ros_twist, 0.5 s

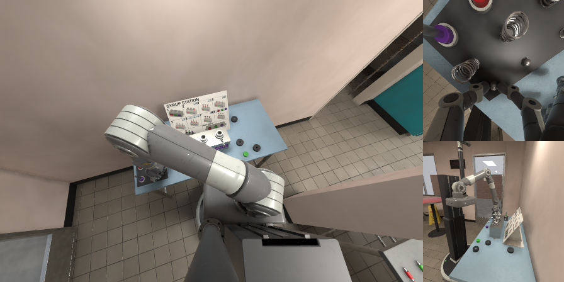R 238 483 24, 0 0 -100, 90 -44 0, 16, tips 0 -21 176, 30 124 157, 0 18 178, -30 125 157. Base. Head 0 63. Camera 2 156 944, 45 0 -89, -1 -100 0

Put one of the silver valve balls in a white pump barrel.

twist: {linear: {x: 0.000, y: 0.000, z: 0.000}, angular: {x: 0.00, y: 0.00, z: 0.00}}
gripper: {position: 0.000}
thumb: {thumb_x: 0.000, thumb_y: 0.008, thumb_z: -0.006}
index: {index_x: 0.000, index_y: -0.018, index_z: 0.015}
middle: {middle_x: 0.000, middle_y: -0.017, middle_z: -0.010}
ring: {ring_x: 0.000, ring_y: -0.019, ring_z: 0.016}
cmd_vel: {linear: {x: 0.000, y: 0.000}, angular: {z: 0.000}}
head: {pan: 0.00, tilt: 0.00}
